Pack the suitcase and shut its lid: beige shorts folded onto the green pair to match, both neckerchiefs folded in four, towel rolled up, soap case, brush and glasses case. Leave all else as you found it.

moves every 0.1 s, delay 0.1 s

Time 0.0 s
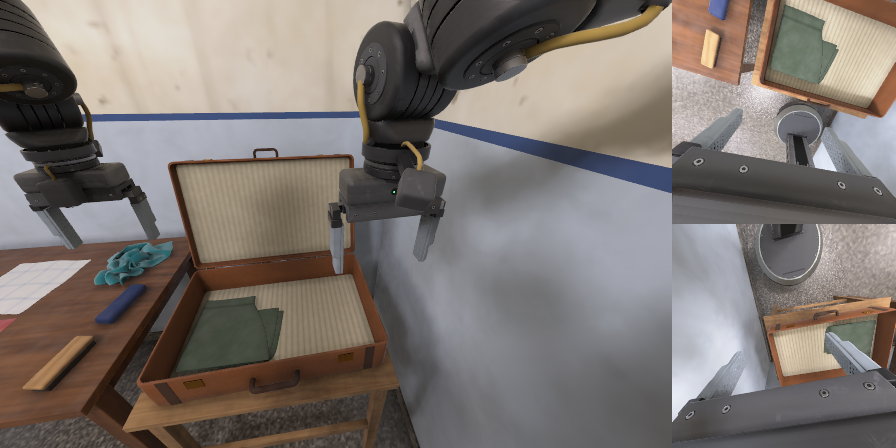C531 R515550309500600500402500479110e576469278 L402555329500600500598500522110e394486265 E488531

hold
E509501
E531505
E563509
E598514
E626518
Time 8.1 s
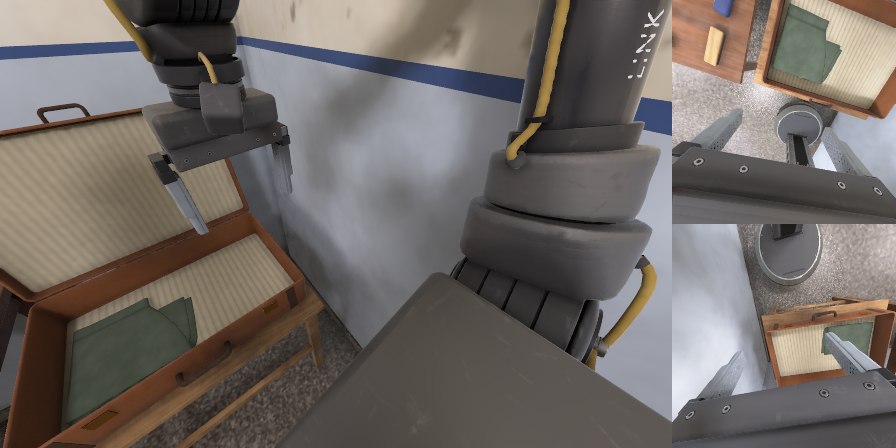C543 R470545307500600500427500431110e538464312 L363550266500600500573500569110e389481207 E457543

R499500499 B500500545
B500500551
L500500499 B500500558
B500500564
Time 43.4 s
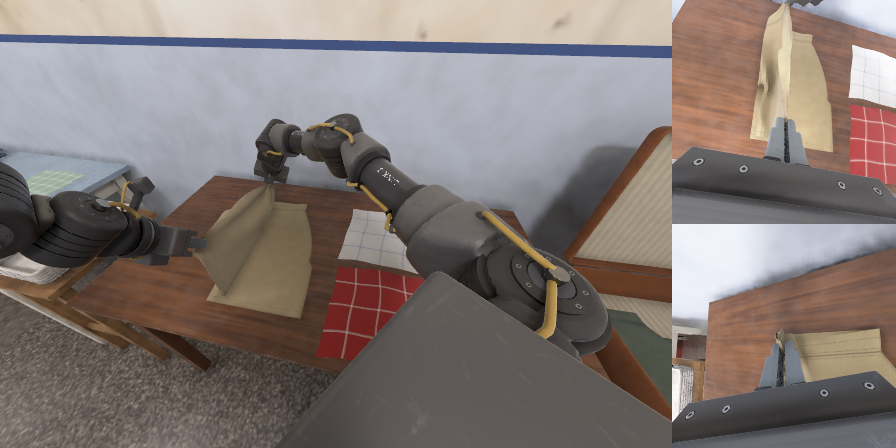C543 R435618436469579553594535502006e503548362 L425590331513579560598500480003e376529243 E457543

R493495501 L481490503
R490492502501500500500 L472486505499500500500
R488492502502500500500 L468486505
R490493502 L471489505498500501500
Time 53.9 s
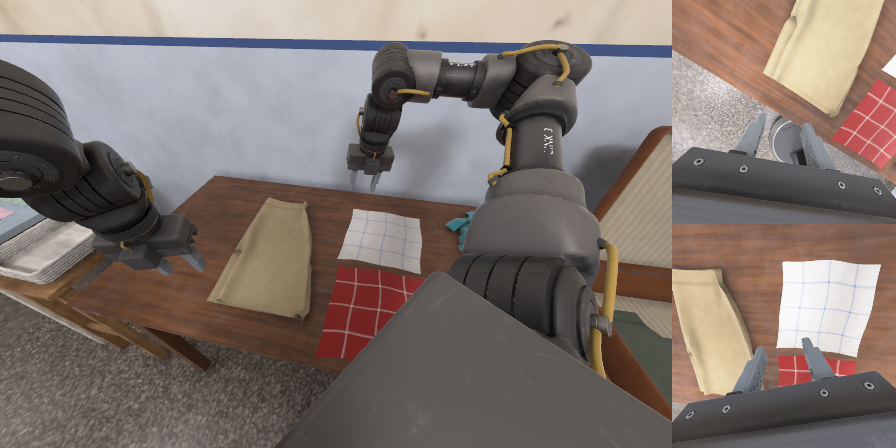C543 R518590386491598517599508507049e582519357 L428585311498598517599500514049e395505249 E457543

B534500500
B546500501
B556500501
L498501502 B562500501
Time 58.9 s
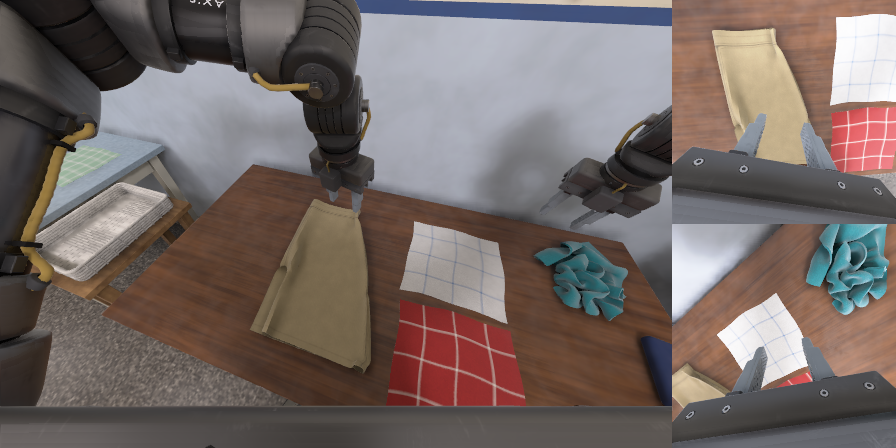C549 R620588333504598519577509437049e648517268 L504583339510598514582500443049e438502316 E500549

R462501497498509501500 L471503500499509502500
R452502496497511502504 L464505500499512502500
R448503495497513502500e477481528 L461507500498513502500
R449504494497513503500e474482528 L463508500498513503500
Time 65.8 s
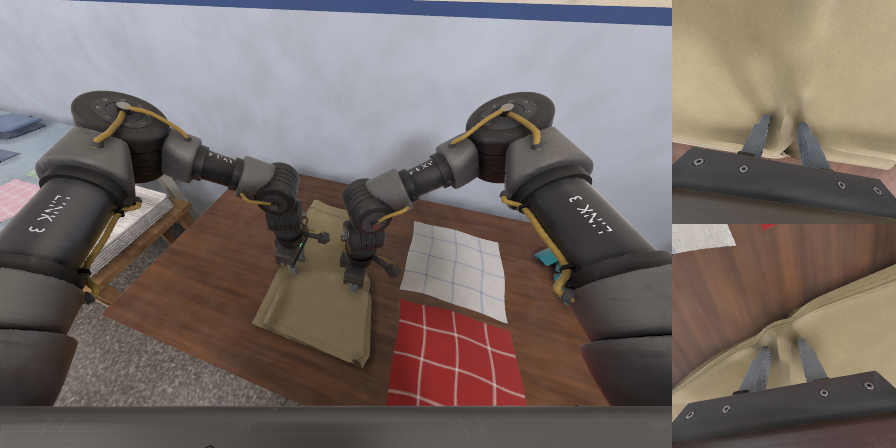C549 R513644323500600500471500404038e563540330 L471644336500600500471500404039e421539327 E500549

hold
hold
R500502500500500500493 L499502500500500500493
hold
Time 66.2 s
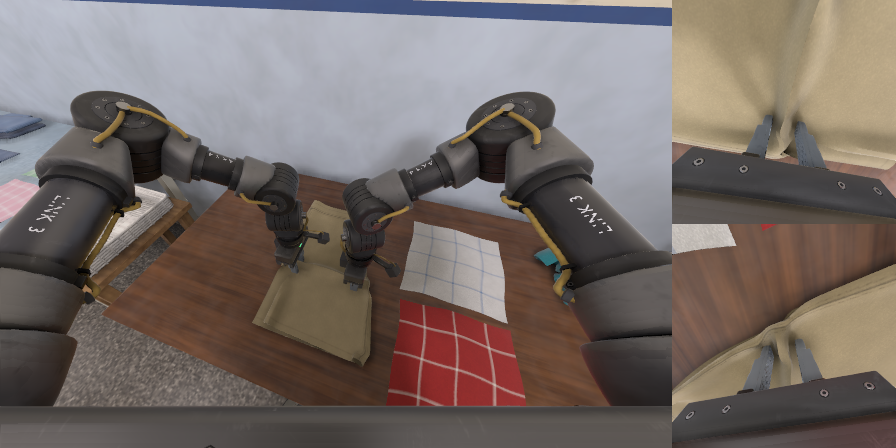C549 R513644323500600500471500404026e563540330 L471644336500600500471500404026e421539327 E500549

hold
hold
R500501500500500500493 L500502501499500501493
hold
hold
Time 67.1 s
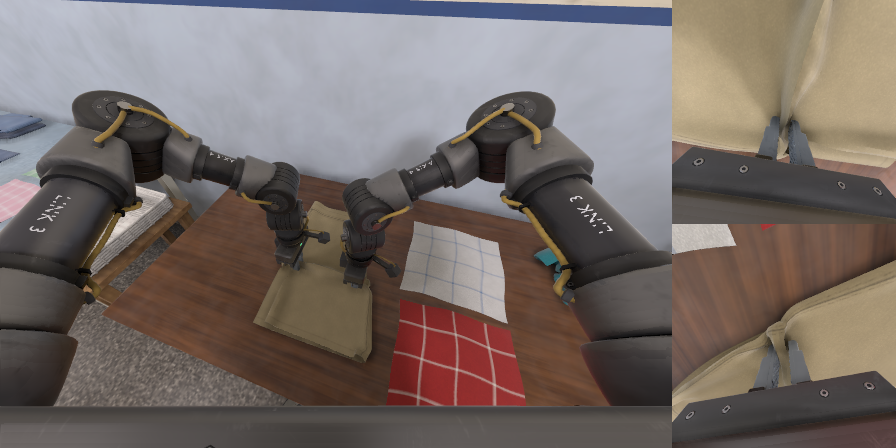C549 R513644323500600500471500404014e563540330 L471644336500600500471500404014e421539327 E500549

hold
R501502500500500500493 L499502500500500500494
hold
R501503500
hold
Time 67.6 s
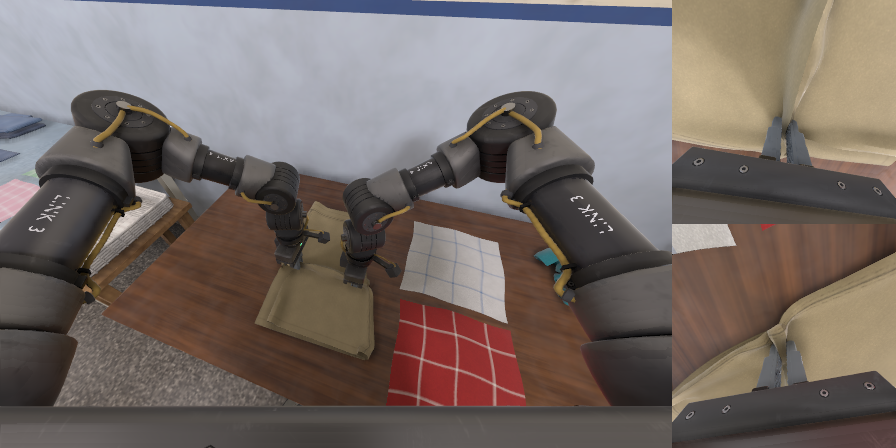C549 R513644323499600500471500404009e564540330 L471644336500600500471500404009e421539327 E500549

R501503500499500499495
R501503500499500499495
hold
hold
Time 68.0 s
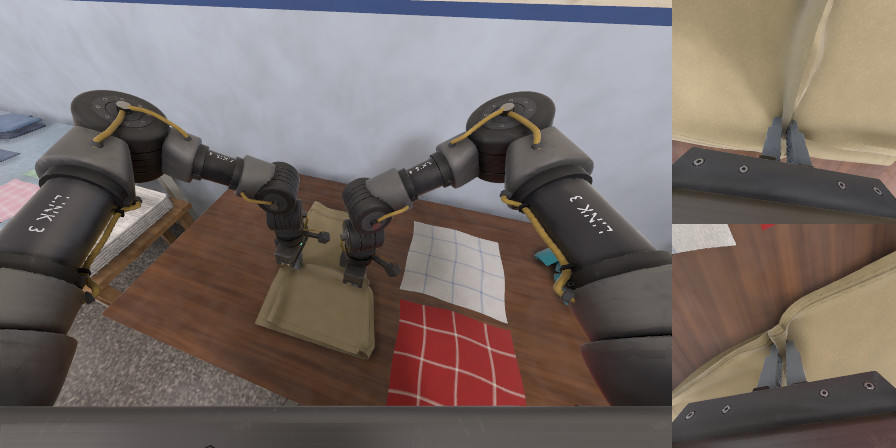C549 R513644323500600500471500404008e563540330 L471644336500600500471500404009e421539327 E500549

R501503500500500500500
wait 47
R501496500 L499496500
R501487500 L499488500
R501476500 L500476500
R501468499 L500468499
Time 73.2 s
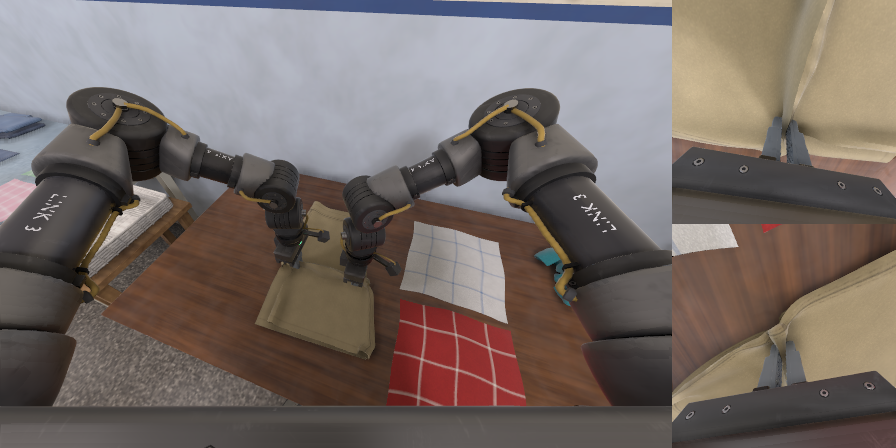C549 R513641322500600500471500404008e564538329 L470642336500600500471500404009e421537327 E500549

R500465499 L500464499
R500464499e503470494 L500464499e496470493
R500465500e503469493 L500465500
R500464500 L500464500
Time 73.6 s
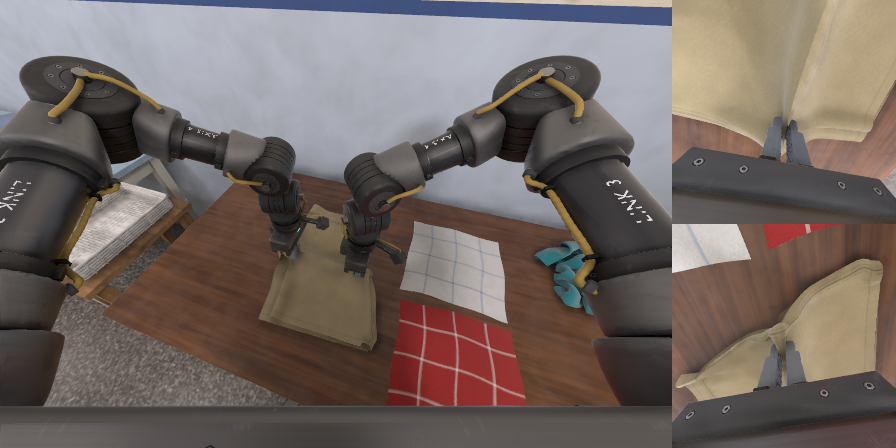C549 R513628322500600500471500404008e566528327 L470628336500600500471500404009e419528325 E500549

R500465499 L500465500
R500464500 L500464500
R500465500 L500465499
R500465500 L500464499
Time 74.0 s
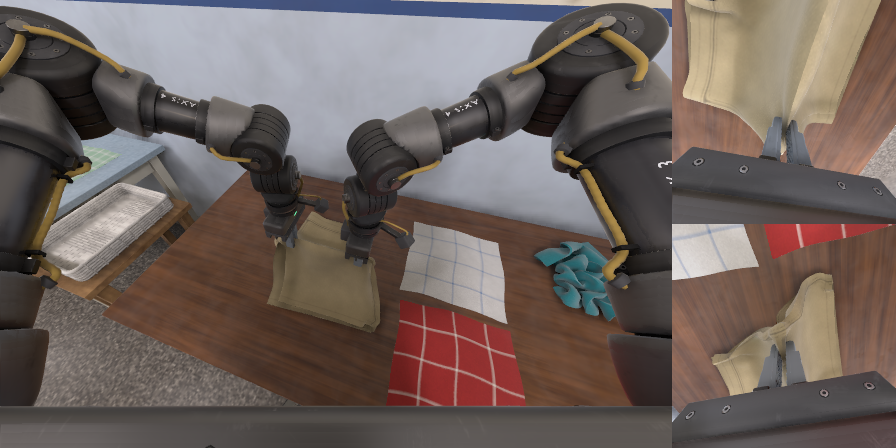C549 R513614322500600500471500404008e568517324 L470614336500600500471500404009e417517321 E500549

R500465499 L500465500
R500464500e505472486 L500464500
R500464500 L500465500
R500464500 L500464500e499475486
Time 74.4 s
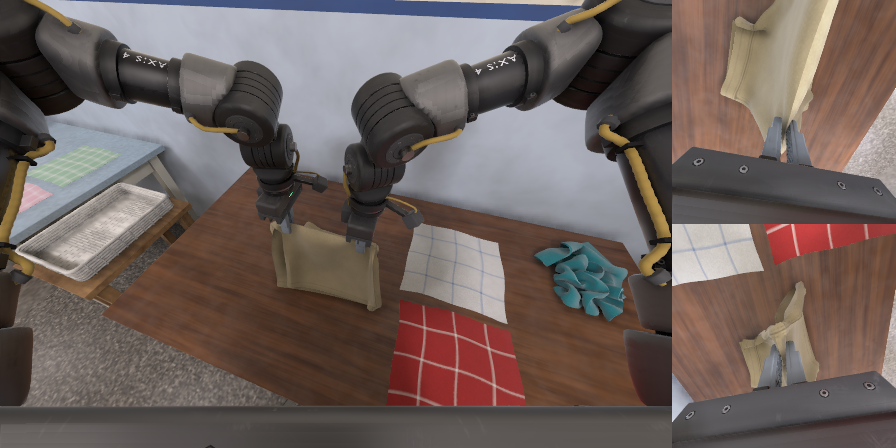C549 R513600322500600500471500404008e571506319 L470600336500600500471500404009e416508317 E500549

R500465499 L500465500e500475486
R500465499 L501465500
R500464500 L500464500
R500465500 L500464499e503475482
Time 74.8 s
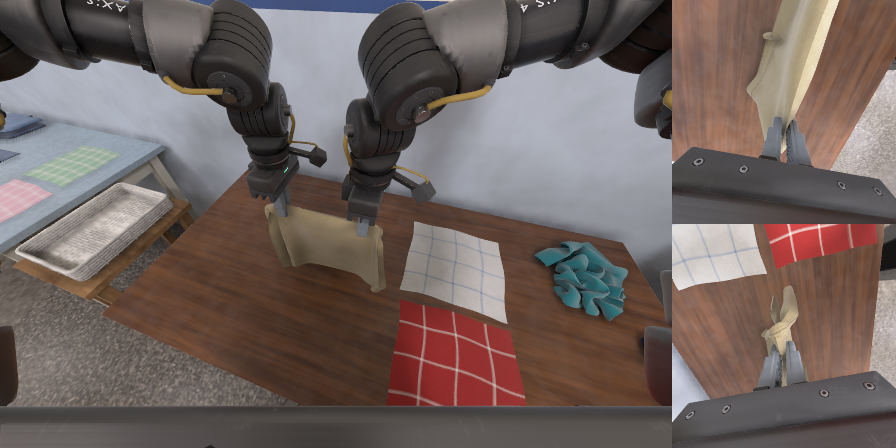C549 R513585322500600500471500404008e573497314 L471585336500600500471500404009e416498312 E500549

R500465500 L500464499e505471479
R500464499 L500464499e506473479
R501463500e499472477 L500464500e505478482
R500466500e497472474 L500466500e506481484
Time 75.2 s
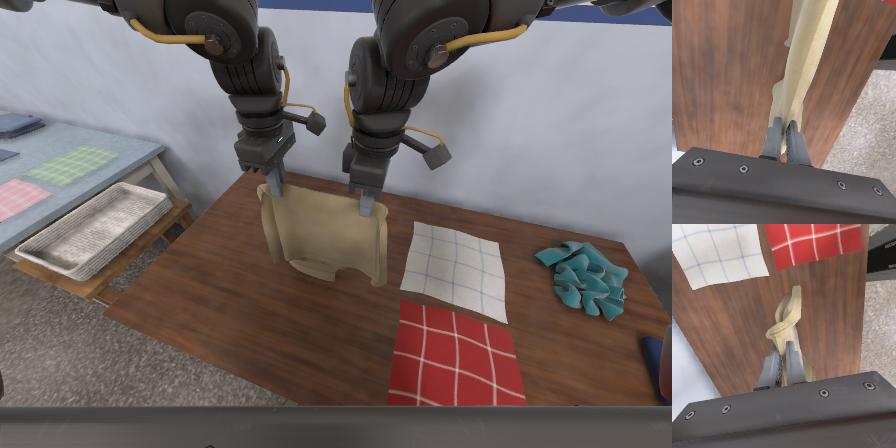C549 R513570322500600500470500404008e574488307 L470570336500600500471500404009e417488304 E500549

R500471500 L500471500e507481484
R500479499 L500479500e507483484
R500489500 L500489500e505489489
L500496500
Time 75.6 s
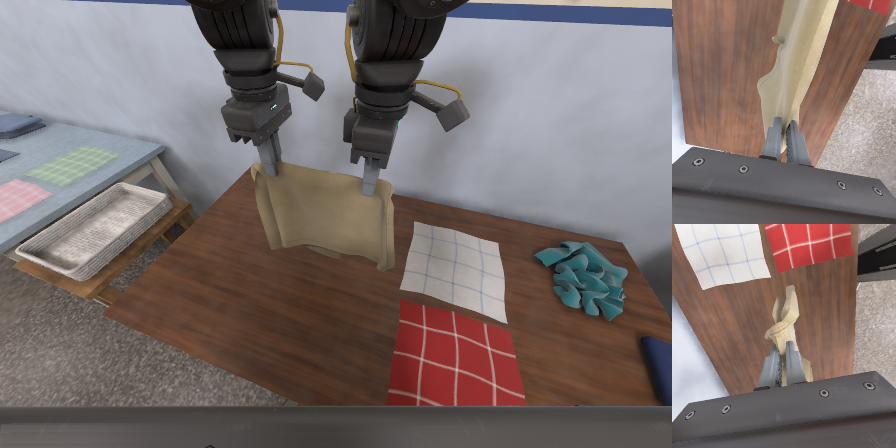C549 R514559322500600500470500404008e573480300 L471559336500600500471500404009e420480298 E500549

hold
hold
hold
hold
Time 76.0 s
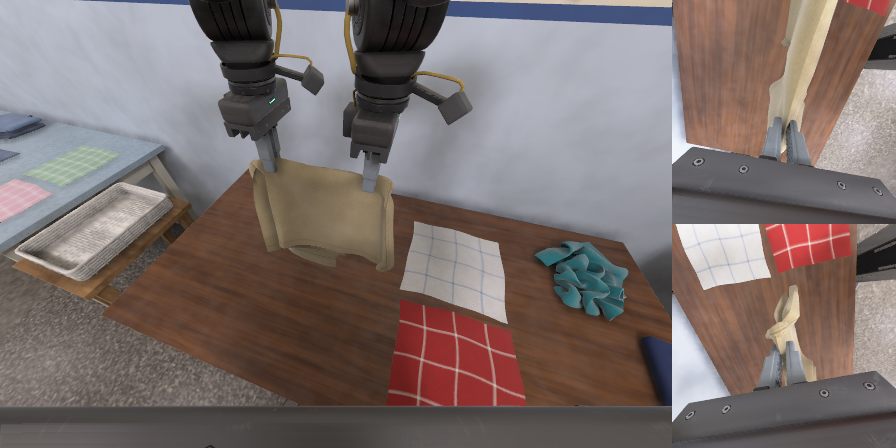C549 R513558322500600500470500404008e573479299 L470558336500600500471500404009e420479296 E500549

hold
B498500498
B492500489
B482500476
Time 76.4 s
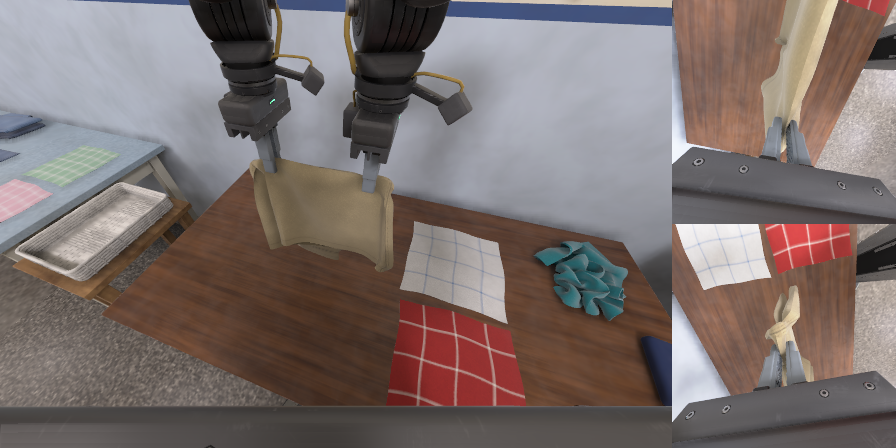C549 R513558322500600500470500404008e573479299 L470558336500600500471500404009e420479296 E500549

R502498497 L502498497 B471501462
B460502449
L504497495 B452503439
R502498496 B445503432
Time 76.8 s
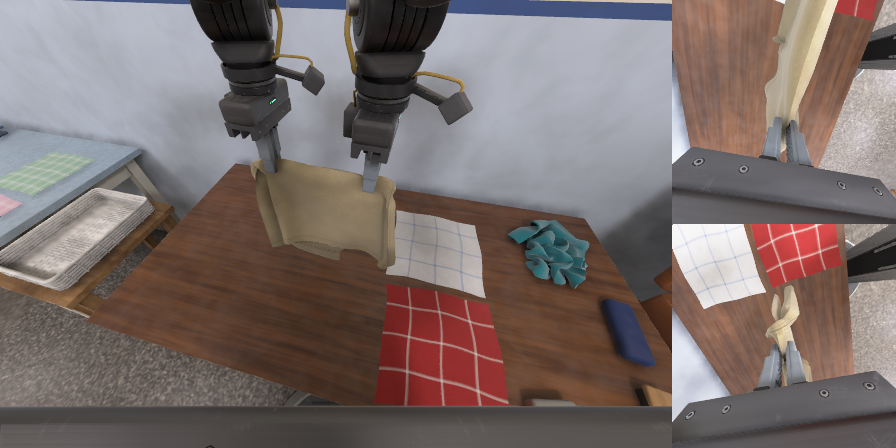C549 R514558322500600499470499404008e573479298 L471558336500600500471500404009e421479295 E500549

R500499498 B441504426
B439504422
B439504423
B441504427
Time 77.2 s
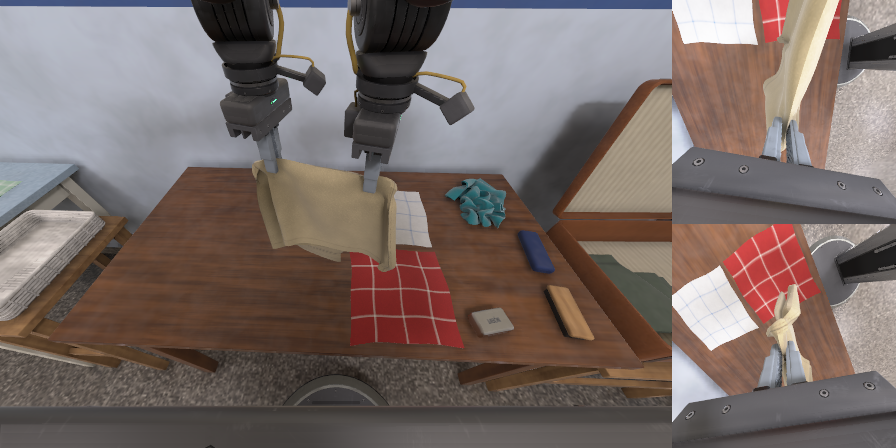C549 R514558322500600500471500404008e573479299 L471558336500600500471500404008e421479296 E500549

B444504430
B451503439
B460502451
B470501464
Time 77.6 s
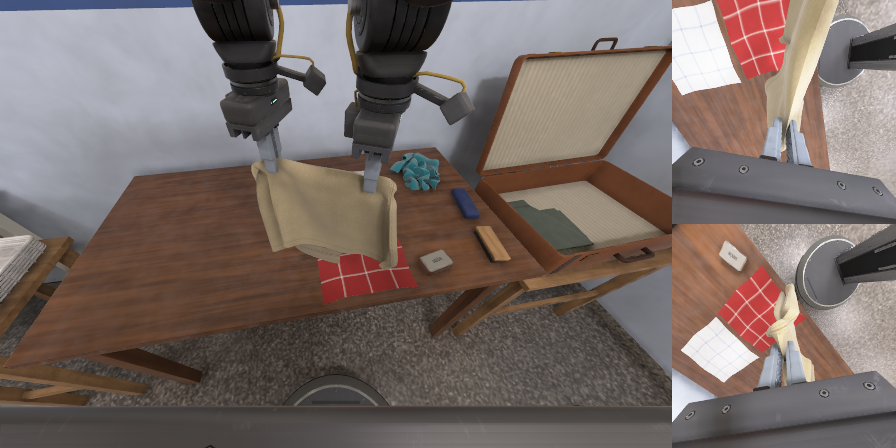C549 R514558322500600500471500404008e573479299 L471558336500600500471500404008e420479297 E500549

L497501503 B481501477
R498501503 B492501489
R498501503 B499501493
B501501489
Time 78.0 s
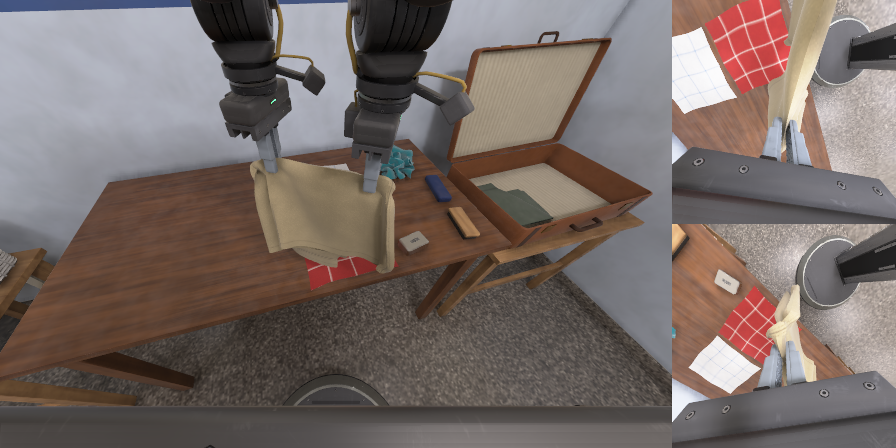C549 R514557322500600500471500404008e573479300 L471557336500600500471500404008e420479297 E500549

L499500501 B500501479
L501499499 B500501470
L503498498 B500501461
R502499499 B500501455
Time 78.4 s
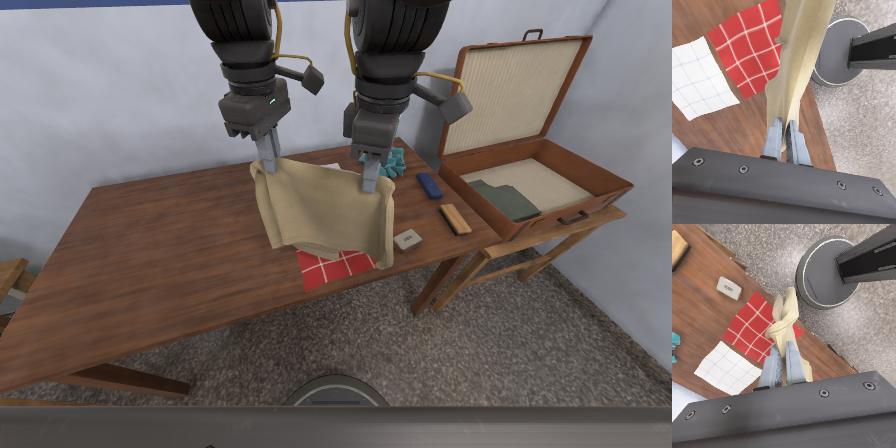C549 R514558322500600500471500404008e573479299 L470558336500600500471500404008e421479296 E500549

B500501447
B500501442
B500501435
B500501430
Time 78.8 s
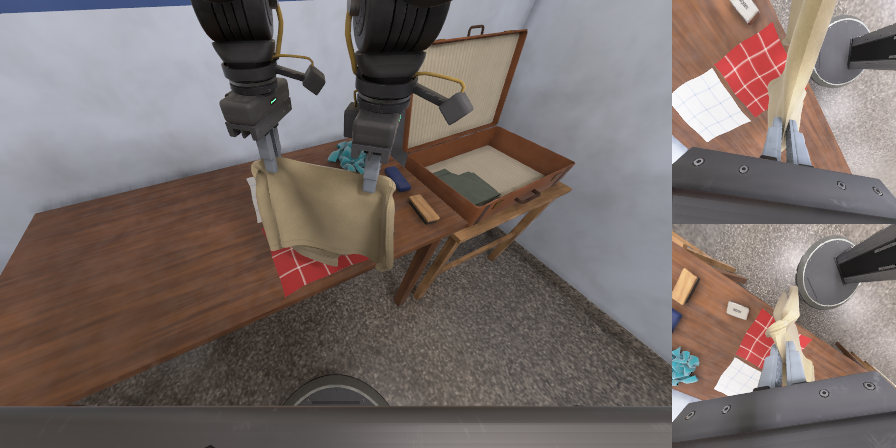C549 R514558322500600500471500404008e573479299 L471558336500600500471500404008e421479296 E500549

R502499499 B501501423
B501501420
L502500500 B500501418
B500501416
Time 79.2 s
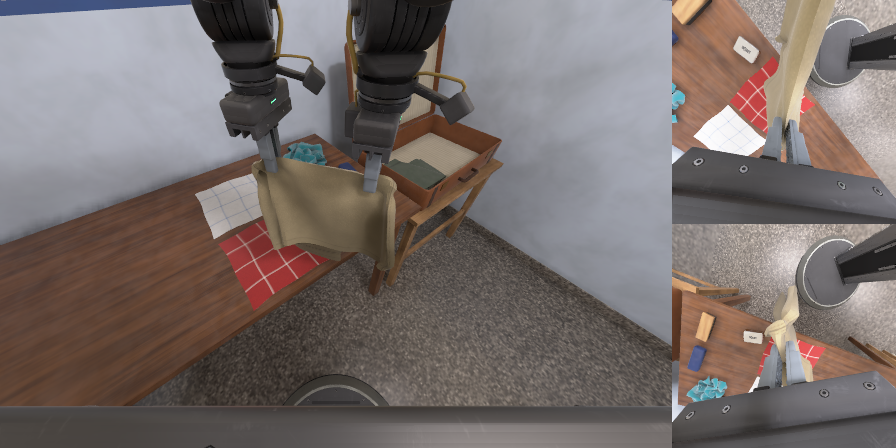C549 R514558322500600500471500404008e573479299 L471558336500600500471500404008e421479296 E500549

R500499498 B501501414
B501501414
B501501414
B501501415
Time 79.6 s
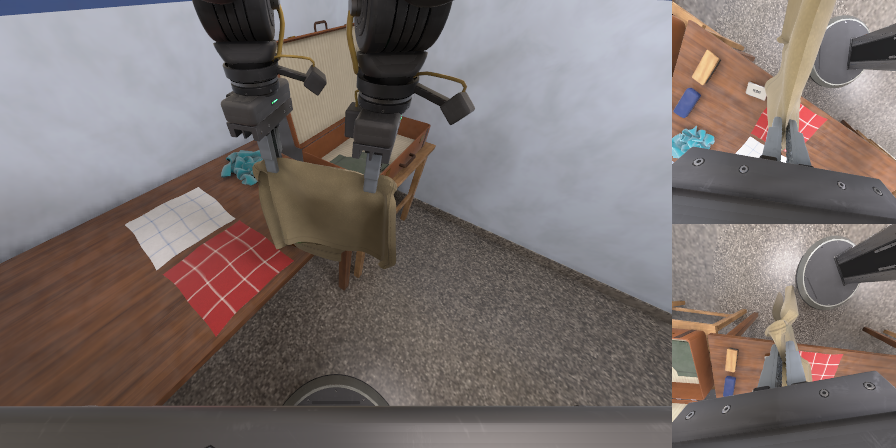C549 R514558322500600500471500404008e573479299 L471558336500600500471500404008e421479297 E500549

B501501416
B500501421
B500501424
L499499499 B501501431
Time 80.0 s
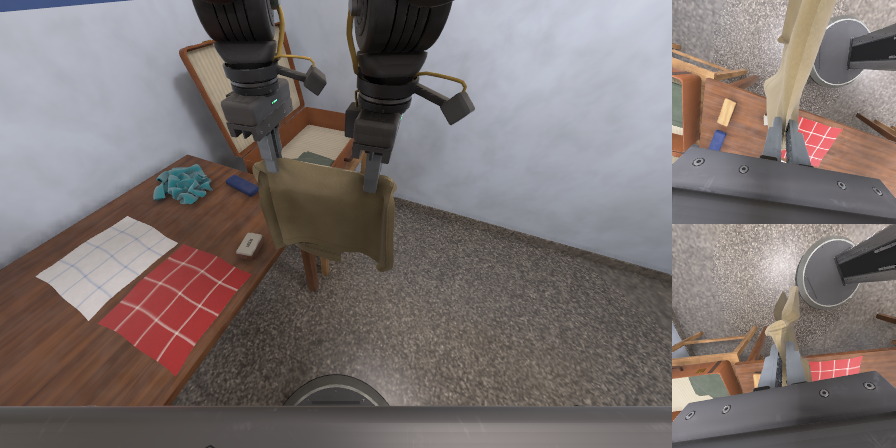C549 R514558322500600500471500404008e573479299 L471558336500600500471500404008e421479296 E500549

B501501435
B501501440
R499500500 B501501447
B501501455
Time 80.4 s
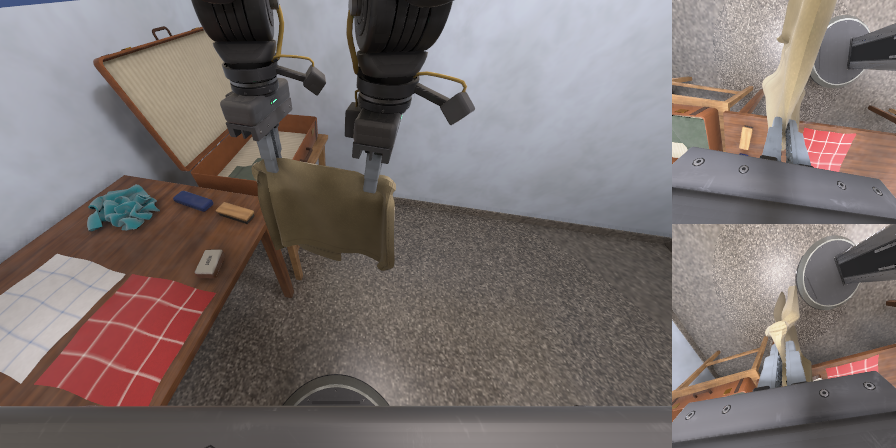C549 R514558322500600500471500404008e573479299 L471558336500600500471500404008e421479296 E500549

R499499499 L499499499 B501501462
B501501471
L498499499 B501501479
B500501487
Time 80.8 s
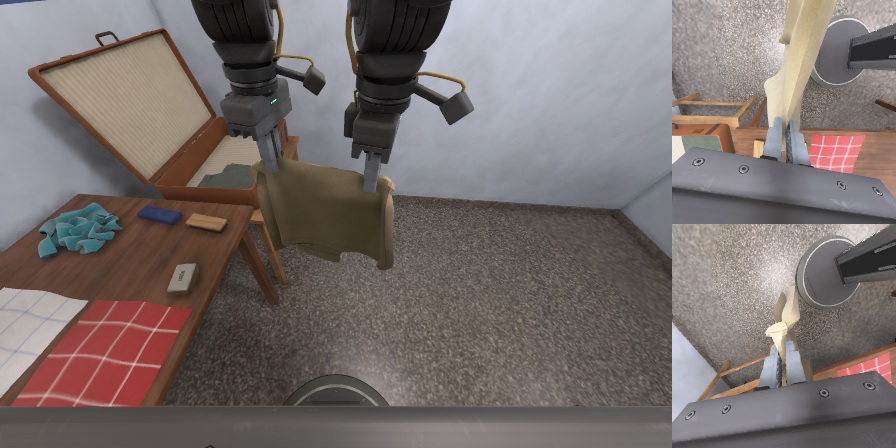C549 R514558322500600500471500404007e573479299 L471558336500600500471500404007e420479296 E500549

R499500500
L499499499
hold
R499499500
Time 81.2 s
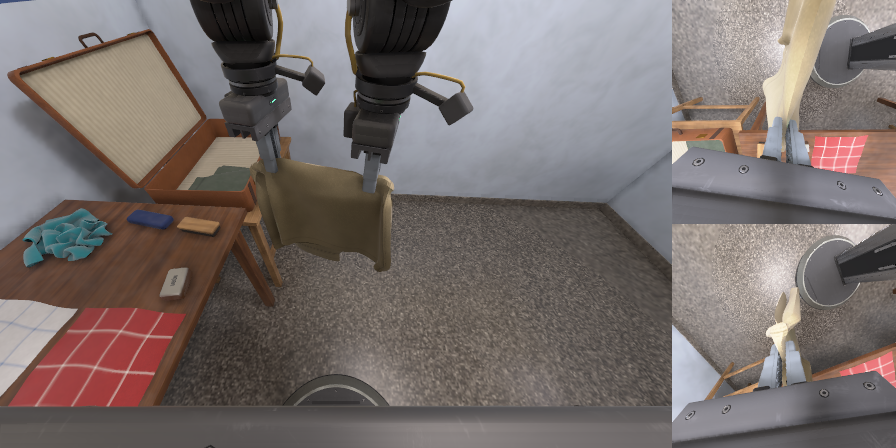C549 R513558322500600500471500404007e573479299 L471558336500600500471500404007e420479296 E500549

hold
hold
hold
B500500500
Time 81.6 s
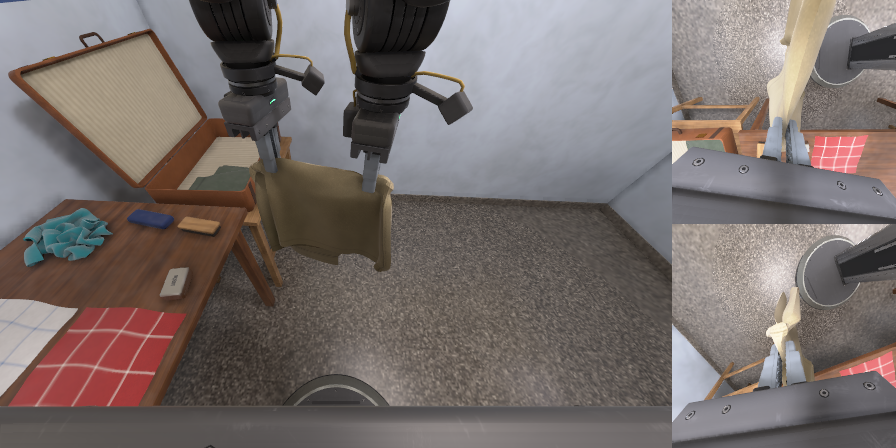C549 R513558322500600500471500404007e573479299 L470558336500600500471500404007e420479296 E500549

hold
B503500500
B508500500
B513500499
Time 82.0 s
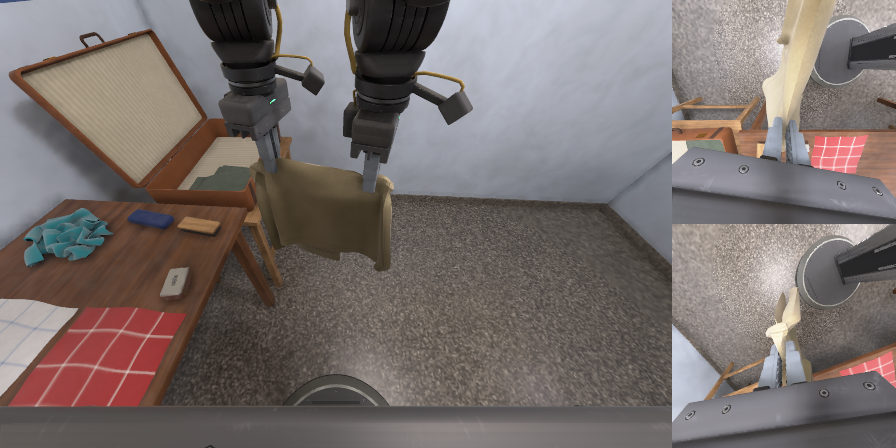C549 R513558322500600500471500404007e573479299 L471558336500600500471500404007e420479297 E500549

B518500496
B523500495
B528500494
B532499493
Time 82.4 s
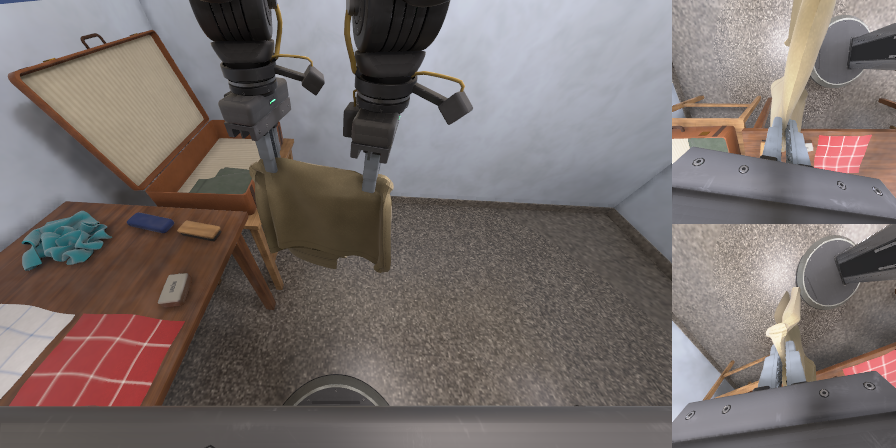C549 R513558322500600500471500404007e573479299 L471558336500600500471500404007e420479297 E500549

B537499493
B542499494
B546499495
B550499495
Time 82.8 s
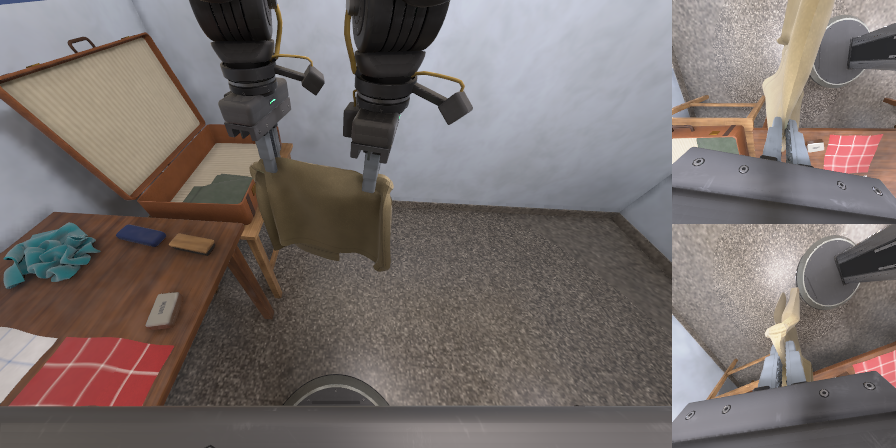C549 R513558322500600500471500404007e573479299 L470557336500600500471500404007e420479297 E500549

B554499496
B557498497
B561498498
B563499500
